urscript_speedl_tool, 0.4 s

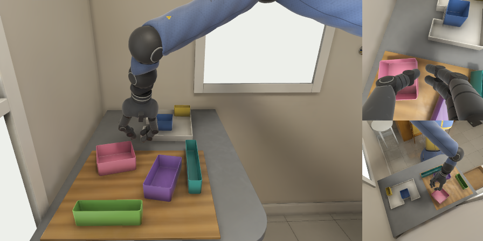R -144 398 782, -16 90 40, 98 9 19, 11, tips 0 -17 177, 15 16 178, -15 16 178. Base. Camera 506, 0 40 92, 100 -1 0

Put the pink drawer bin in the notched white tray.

speedl(in_tool([-0.068, -0.037, -0.003, -0.08, 0.06, -0.30]), a=5)
rq_move(237)
set_thumb([0.000, 0.000, 0.000])
set_index([0.000, 0.000, 0.000])
set_middle([0.000, 0.000, 0.000])
set_base([0.000, 0.000, 0.000])
